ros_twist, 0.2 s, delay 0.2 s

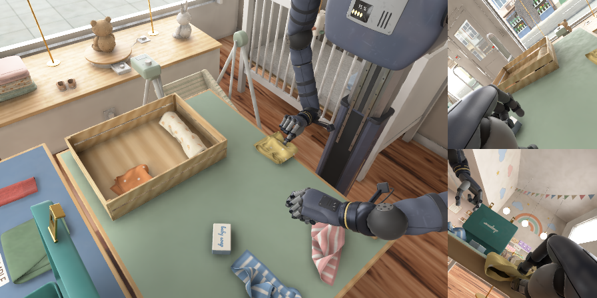R 162 -123 806, 89 13 -44, 44 6 90, 0, tips 16 38 125, 19 53 126, 7 44 64, -9 40 57, -21 40 52. L 426 136 918, 9 -36 -93, -24 90 -37, 29, tips 15 -16 124, 15 -78 125, 6 -44 74, -10 -40 65, -21 -39 60. Base. Camera 872 329 1604, -46 -51 -72, -76 65 3

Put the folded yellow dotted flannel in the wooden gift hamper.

right_twist: {linear: {x: -0.002, y: 0.000, z: 0.015}, angular: {x: 0.00, y: 0.00, z: 0.00}}
right_gripper: {position: 0.000}
right_thumb: {thumb_x: 0.000, thumb_y: 0.000, thumb_z: 0.000}
right_index: {index_x: 0.000, index_y: 0.000, index_z: 0.000}
right_middle: {middle_x: 0.000, middle_y: 0.000, middle_z: 0.000}
right_ring: {ring_x: 0.000, ring_y: 0.000, ring_z: 0.000}
right_little: {little_x: 0.000, little_y: 0.000, little_z: 0.000}
left_twist: {linear: {x: 0.000, y: 0.000, z: 0.000}, angular: {x: 0.00, y: 0.00, z: 0.00}}
left_gripper: {position: 0.030}
left_thumb: {thumb_x: 0.000, thumb_y: 0.000, thumb_z: 0.000}
left_index: {index_x: 0.000, index_y: 0.000, index_z: 0.000}
left_middle: {middle_x: 0.000, middle_y: 0.000, middle_z: 0.000}
left_ring: {ring_x: 0.000, ring_y: 0.000, ring_z: 0.000}
left_little: {little_x: 0.000, little_y: 0.000, little_z: 0.000}
cmd_vel: {linear: {x: 0.000, y: 0.000}, angular: {z: 0.00}}
